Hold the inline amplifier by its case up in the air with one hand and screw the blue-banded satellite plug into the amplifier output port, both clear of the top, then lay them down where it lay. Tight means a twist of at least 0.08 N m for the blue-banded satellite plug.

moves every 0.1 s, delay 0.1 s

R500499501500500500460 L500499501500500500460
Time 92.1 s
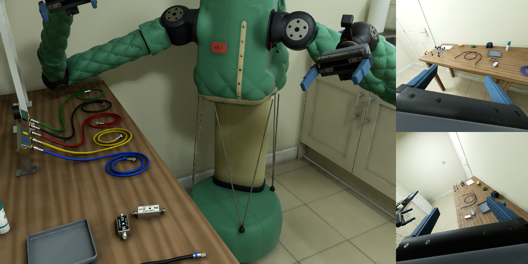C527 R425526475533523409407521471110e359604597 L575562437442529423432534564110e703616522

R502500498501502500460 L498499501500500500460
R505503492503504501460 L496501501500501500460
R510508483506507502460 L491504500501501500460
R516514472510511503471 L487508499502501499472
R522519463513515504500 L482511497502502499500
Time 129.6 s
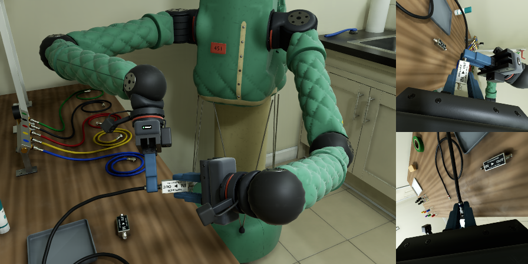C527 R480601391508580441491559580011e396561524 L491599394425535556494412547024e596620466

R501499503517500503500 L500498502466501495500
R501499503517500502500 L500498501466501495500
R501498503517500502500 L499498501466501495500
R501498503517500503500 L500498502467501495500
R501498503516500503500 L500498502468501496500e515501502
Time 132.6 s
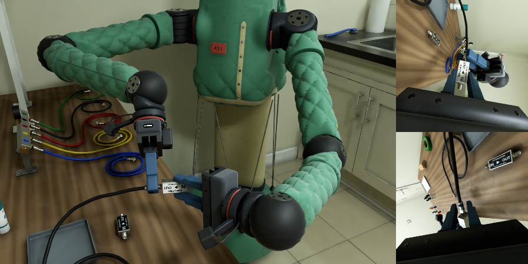C527 R480600391509569428492572569023e393562527 L491599394424510564498401514024e592623467

Re501504497
hold
L500498501500500500500
hold
R500498501
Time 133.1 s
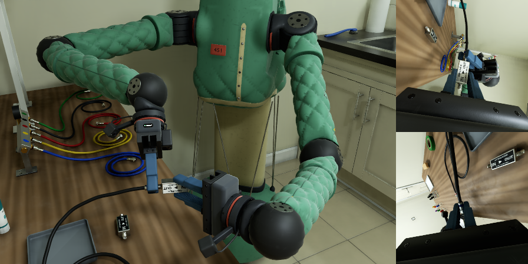C527 R480600391509567426492575566010e392563528 L491599395424505565499400506024e591627468

L499499502498501500500
R500498501504500500500 L499498501490501498500
R500498502509500501500 L500498500481500497500
R501497502513500502500 L501497501473500496500
R501498503516500502500 L501498501469500495500
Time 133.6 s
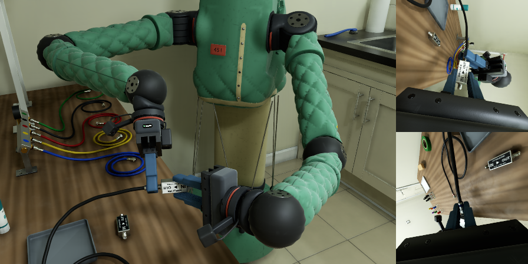C527 R480601391509573432491569572011e393561527 L491599394424518562497403525024e592624467

R501498503517500502500 L501498500466500495500
R501499502517500503500 L500499500466501495500
R501499502516500503500 L500499501467501495500
R500498503516500503500e527493481 L500498501467501495500e513490499
R500498503516500503500 L499498502467501495500
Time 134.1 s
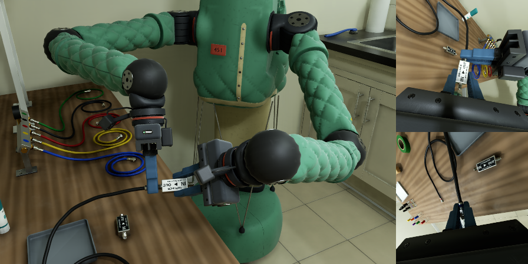C527 R480601392506590457489543590011e402556520 L491599394427557538490436576024e603618464

R500497503516500503500 L499498502467500495500
R501499503516500502500 L499500502467500495500
R501498502516500502500 L499499502467501495500e515501502
R500498502516500503500 L499499502468501495500
R500497503517500503500 L499499502467501495500
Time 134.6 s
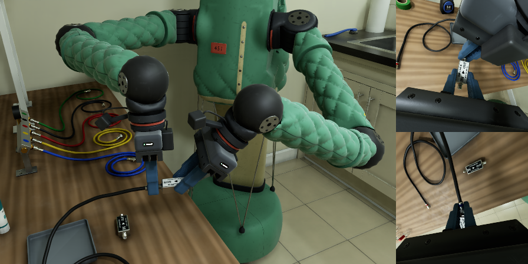C527 R480601392502599486488514598011e415552512 L491599394433574496486494599024e615616465

R500497503516500503500 L499499502467501495500
R500497503515500502500 L499499502469501495500
R500497503514501502500 L498500502472501495500e510510507
R500498502511501502500 L499501501477501496500
R500498502506500501500 L498501502487501498500
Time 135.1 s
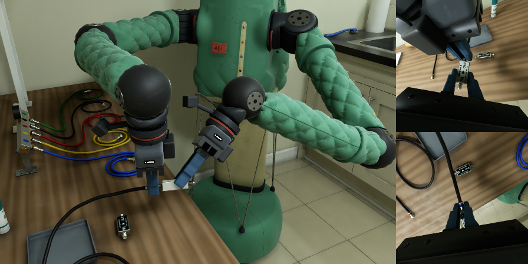C527 R480601393498599515487485598011e431550504 L492599394439564454488550586024e626618468

L498500502
hold
hold
hold
hold
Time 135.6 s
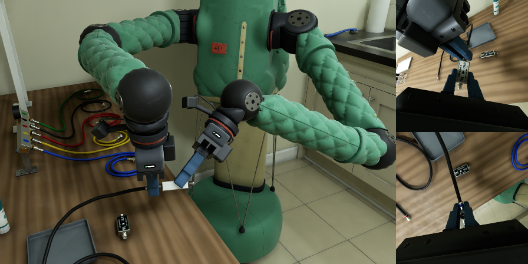C527 R480601393498598519487481597011e435550502 L492599394439561450489557582024e628619469

R500497501500501500512
hold
L499500502
R500498502
R500499502498500500500 L500497501504500501500
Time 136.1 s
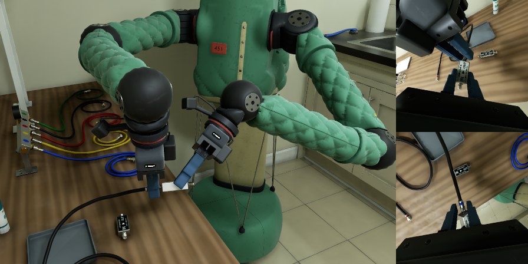C527 R480601393498598519488481597023e435550502 L492599394439562450490556582024e628619469

R499499501492500499500 L499496502515500502500
R498498500486500498500 L499495502528500504500
R497497500479500497500 L498494502543500506500
R499497500474500496500 L499495501552500508500
R499498499472500496500 L500495500556500508500e454496491
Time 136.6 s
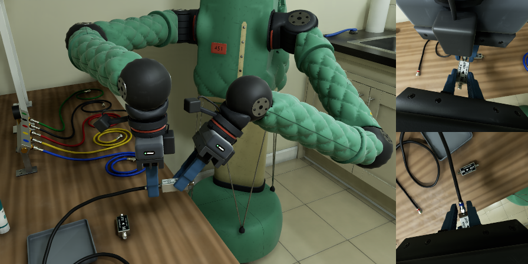C527 R480601393500600495488505599023e424550507 L491598394435574484487511599024e622616466

R500498499472500496500 L500498499556500508500e451501494
R501498499472500495500 L500500500556500508500
R500498500472500495500 L500501501556500508500
R499498500474499496500 L499500502551500508500
R500498500477499497500 L498501504546500507500
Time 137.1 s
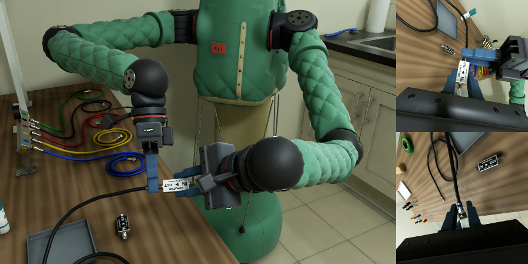C527 R480600391506585447490553584023e401554520 L492598393426545550492420559024e601617464

R500498500481500497500 L499500504538500506500
R500499501486500497500e492516507 L500500504528500504500e476511506
R500499501491500498500 L500498503518500503500
R500498501494500499478 L499499503510500502500
L499498502504500501500
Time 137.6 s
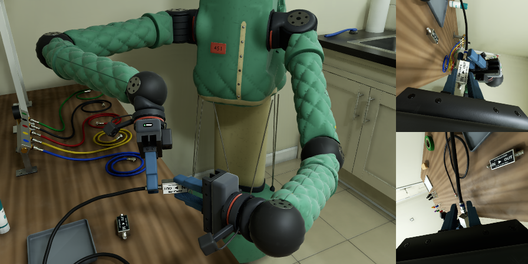C527 R480600391509567427492574567023e393560528 L492599394424506565499400508024e591625468

L500498501
hold
hold
hold
R500498501501500500500 L500498502497500499500
